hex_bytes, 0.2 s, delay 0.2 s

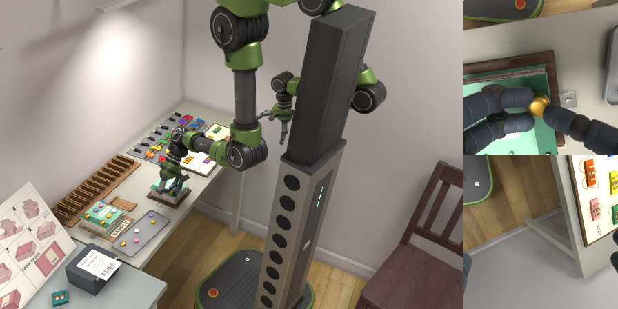R 242 990 1547, -32 91 26, -71 -41 57, 126, tips 0 -75 146, 12 74 147, -12 74 147. L -147 1124 1259, 0 100 1, -64 1 -77, 7, tips 0 10 126, 12 -14 131, -12 -12 130. Base. Camera 1179, 5 59 81, 100 -8 0

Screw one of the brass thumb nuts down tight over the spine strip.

8008008008008008000008008008008008008008008008007F17FE7FB8127EAC78FFF8007F27FC8008287F6800800800800800800
